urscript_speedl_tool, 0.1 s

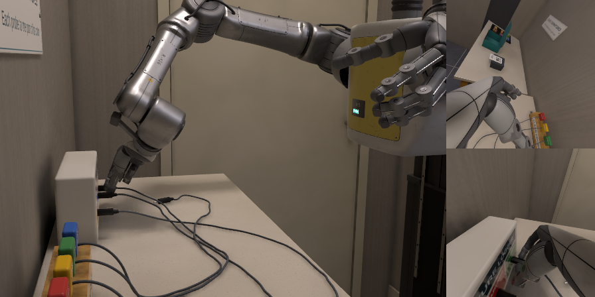R -261 294 1077, -51 86 -11, -22 0 98, 3, tips 17 36 121, 19 63 123, 7 49 68, -11 47 60. L 163 21 591, -93 36 -4, -19 -38 91, 104, tips 9 10 133, 25 -112 135, 7 -113 135, -11 -113 131. Camera 1206, 0 18 98, 100 0 0

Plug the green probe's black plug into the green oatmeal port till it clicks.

speedl(in_tool([-0.015, 0.000, -0.014, 0.00, 0.00, 0.00]), a=5) # right
rq_move(244) # right
set_thumb([-0.002, -0.020, 0.001]) # right
set_index([-0.002, 0.022, -0.003]) # right
set_middle([0.000, 0.000, 0.000]) # right
set_ring([0.000, 0.000, 0.000]) # right
speedl(in_tool([-0.001, 0.000, -0.001, 0.00, 0.00, 0.00]), a=5) # left
rq_move(0) # left
set_thumb([0.000, 0.000, 0.000]) # left
set_index([0.000, 0.000, 0.000]) # left
set_middle([0.000, 0.000, 0.000]) # left
set_ring([0.000, 0.000, 0.000]) # left
